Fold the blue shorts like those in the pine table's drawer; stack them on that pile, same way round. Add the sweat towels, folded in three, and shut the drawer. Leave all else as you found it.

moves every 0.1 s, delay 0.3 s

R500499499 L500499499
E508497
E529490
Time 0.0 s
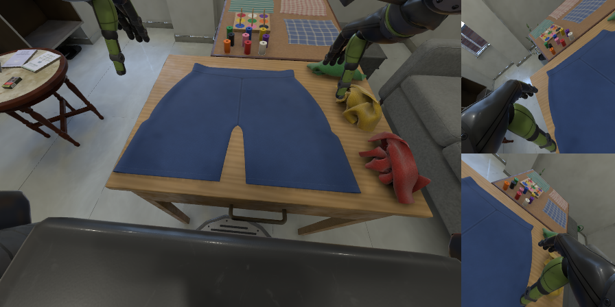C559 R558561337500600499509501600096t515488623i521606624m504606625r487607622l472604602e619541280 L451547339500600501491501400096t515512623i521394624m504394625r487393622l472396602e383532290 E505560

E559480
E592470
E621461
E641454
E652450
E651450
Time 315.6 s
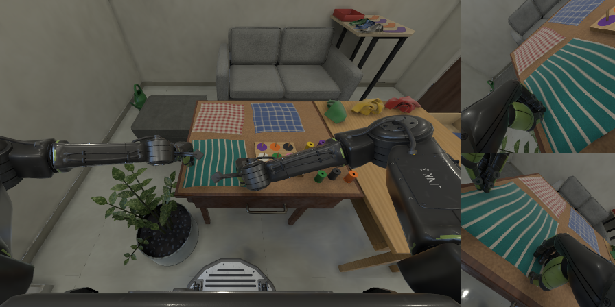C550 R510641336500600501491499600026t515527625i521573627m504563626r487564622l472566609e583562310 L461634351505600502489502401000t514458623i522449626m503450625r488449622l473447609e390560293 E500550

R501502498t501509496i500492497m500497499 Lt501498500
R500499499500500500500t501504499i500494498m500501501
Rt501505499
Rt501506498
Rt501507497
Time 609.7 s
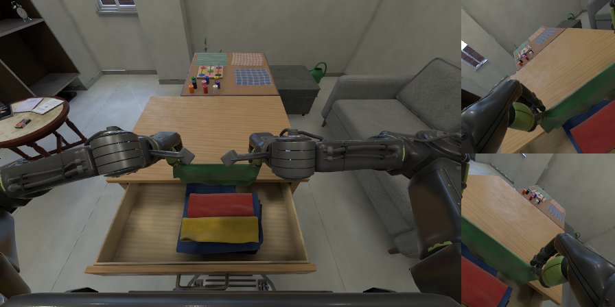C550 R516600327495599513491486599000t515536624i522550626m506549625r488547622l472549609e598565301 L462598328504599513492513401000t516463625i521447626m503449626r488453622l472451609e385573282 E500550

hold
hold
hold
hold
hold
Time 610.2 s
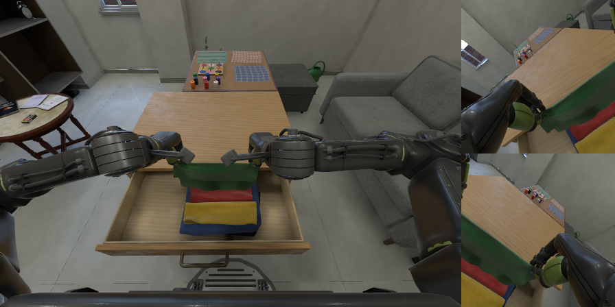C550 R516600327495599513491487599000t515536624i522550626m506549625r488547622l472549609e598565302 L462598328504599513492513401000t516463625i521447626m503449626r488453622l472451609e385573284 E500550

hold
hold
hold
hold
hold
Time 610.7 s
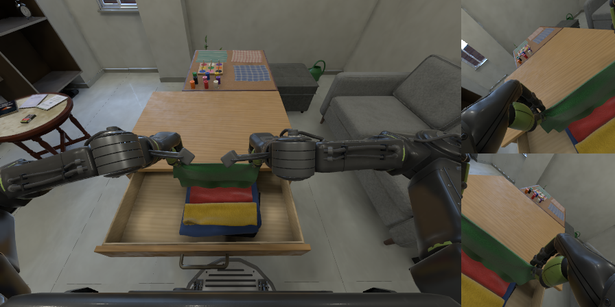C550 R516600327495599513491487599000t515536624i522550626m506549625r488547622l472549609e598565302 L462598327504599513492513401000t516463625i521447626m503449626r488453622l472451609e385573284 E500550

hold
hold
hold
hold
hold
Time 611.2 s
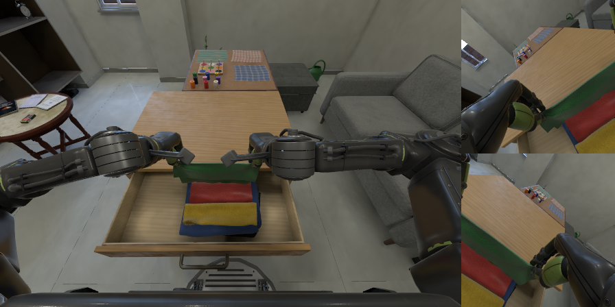C550 R516600326495599513491487599000t515536624i522550626m506549625r488547622l472549609e598565302 L462598327504599513492513401000t516463625i521447626m503449626r488453622l472451609e385573284 E500550

hold
hold
hold
hold
hold
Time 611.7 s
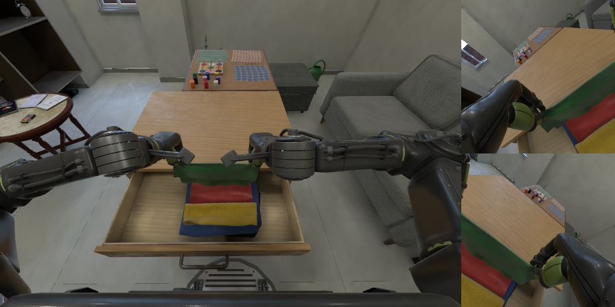C550 R516600326495599513491487599000t515536624i522550626m506549625r488547622l472549609e598565302 L462598327504599513492513401000t516463625i521447626m503449626r488453622l472451609e385573284 E500550

hold
hold
hold
hold
hold
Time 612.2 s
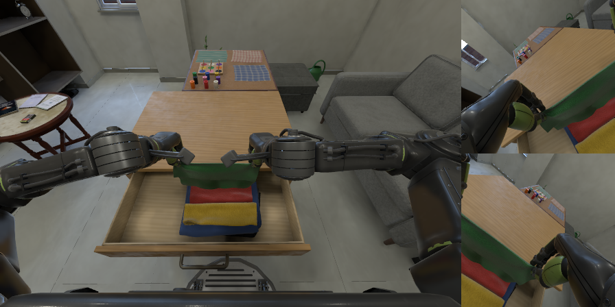C550 R516600326495599513491487599000t515536624i522550626m506549625r488547622l472549609e598565302 L462598327504599513492513401000t516463625i521447626m503449626r488453622l472451609e385573284 E500550

hold
hold
hold
hold
hold
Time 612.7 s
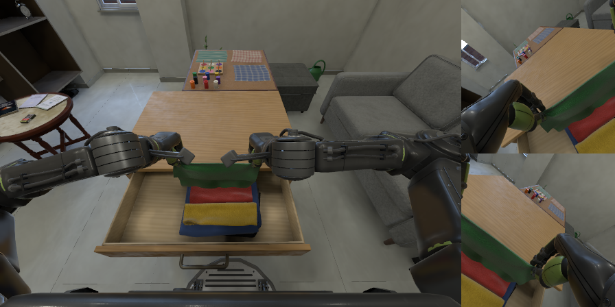C550 R516600326495599513491487599000t515536624i522550626m506549625r488547622l472549609e598565302 L462598327504599513492513401000t516463625i521447626m503449626r488453622l472451609e385573284 E500550

hold
hold
hold
hold
hold
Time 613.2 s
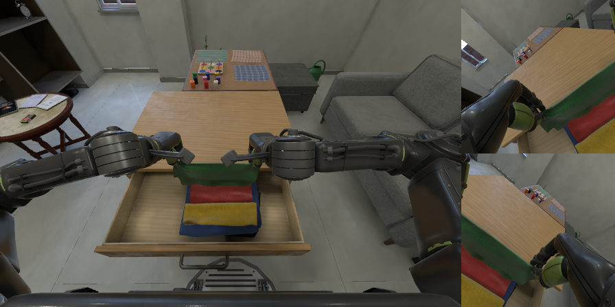C550 R516600326495599513491487599000t515536624i522550626m506549625r488547622l472549609e598565302 L462598327504599513492513401000t516463625i521447626m503449626r488453622l472451609e385573284 E500550

hold
hold
hold
hold
hold
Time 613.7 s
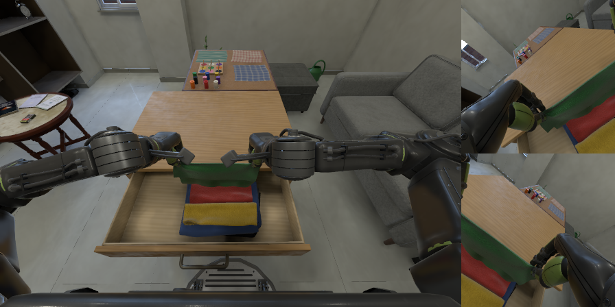C550 R516600326495599513491487599000t515536624i522550626m506549625r488547622l472549609e598565302 L462598327504599513492513401000t516463625i521447626m503449626r488453622l472451609e385573284 E500550

hold
hold
hold
hold
hold
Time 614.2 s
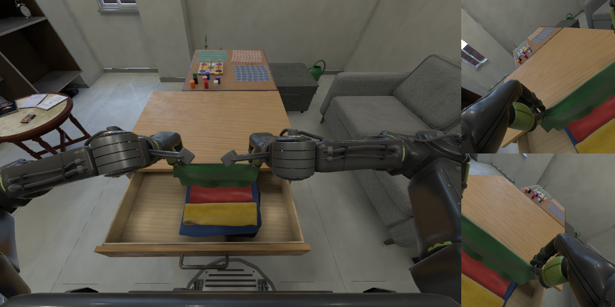C550 R516600326495599513491487599000t515536624i522550626m506549625r488547622l472549609e598565302 L462598327504599513492513401000t516463625i521447626m503449626r488453622l472451609e385573284 E500550

hold
hold
hold
hold
hold
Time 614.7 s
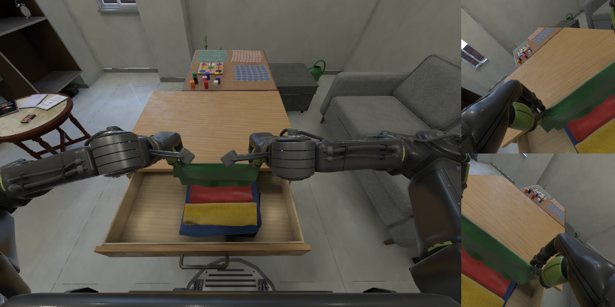C550 R516600326495599513491487599000t515536624i522550626m506549625r488547622l472549609e598565302 L462598327504599513492513401000t516463625i521447626m503449626r488453622l472451609e385573284 E500550

hold
hold
hold
hold
hold
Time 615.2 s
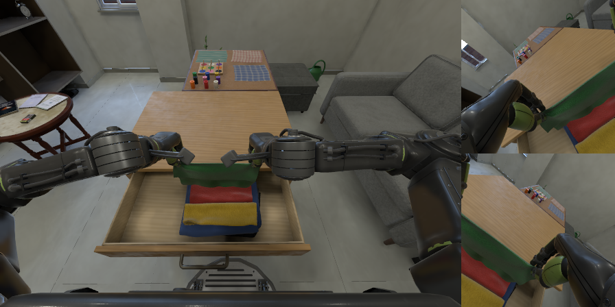C550 R516600326495599513491487599000t515536624i522550626m506549625r488547622l472549609e598565302 L462598327504599513492513401000t516463625i521447626m503449626r488453622l472451609e385573284 E500550

hold
hold
hold
hold
hold
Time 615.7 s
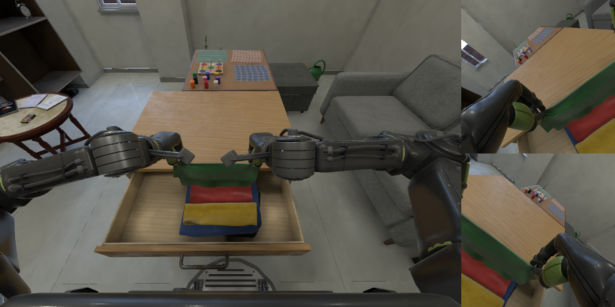C550 R516600326495599513491487599000t515536624i522550626m506549625r488547622l472549609e598565302 L462598327504599513492513401000t516463625i521447626m503449626r488453622l472451609e385573284 E500550

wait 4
R501502499499500500500 L501502498499500500500
R501506498498500500500 L502506497
R501511497498500499500 L503511495498500500500
R501513496497500499500 L503513494497500500500
R500514496497500500500 L503514493497500500500
R500514495498500500500 L502514493498500500500
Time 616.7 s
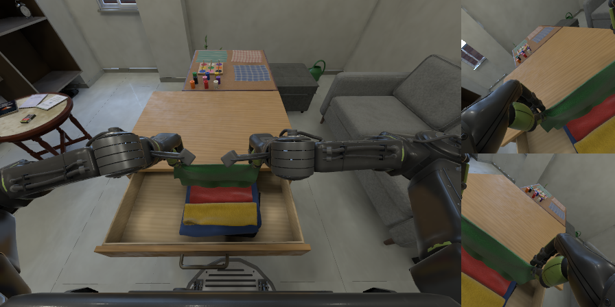C550 R517602326495599511491489599000t515536624i522550626m506549625r488547622l472549609e598566301 L463600327504599511492512401000t516463625i521447626m503449626r488453622l472451609e385574283 E500550

R501515493498500500500 L501514492498500500500
R500514492 L500515491
R500514492499500500500 L501514491499500500500
R500514493 L501514493
R501514497501500500500 L501513498501500500500
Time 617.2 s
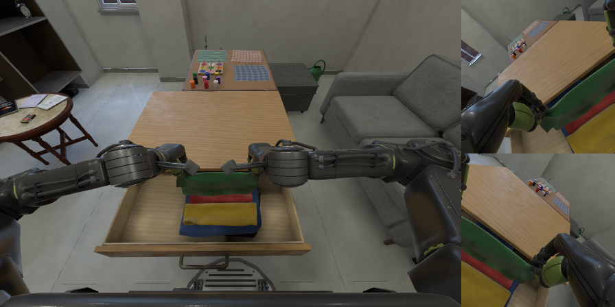C550 R517610323496600506491493599000t515536624i522550626m506549625r488547622l472549609e598571300 L464608323504600506492507401000t516463625i521447626m503449626r488453622l472451609e385578281 E500550

R501512503503500500500 L500513503503500500500
R500512508505500500500e502504498 L500512507505500500500
R500512511507500501500 L500512510507500500500
R501511512507500501500 L500511511507500499500
R501510511507500501500 L500511511507500499500
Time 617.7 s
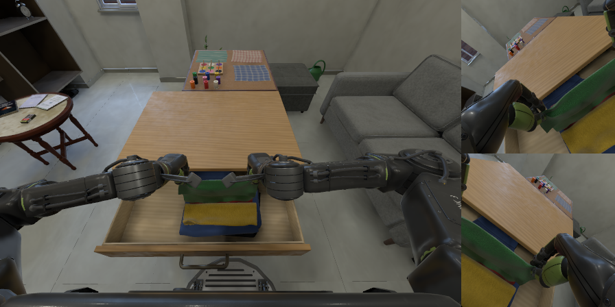C550 R517618323496600509491491599000t515536624i522550626m506549625r488547622l472549609e598575299 L464616322504600509492509401000t516463625i521447626m503449626r488453622l472451609e385582278 E500550

R500510511507500501500 L500510512507500500500
R500510511506500501500 L500510511506500500500
R500509512506500501500t505536483 L500509512506500499500
R501509512507500501500 L500509512507500499500e500503497
R501509512507500500500 L500509512507500500500
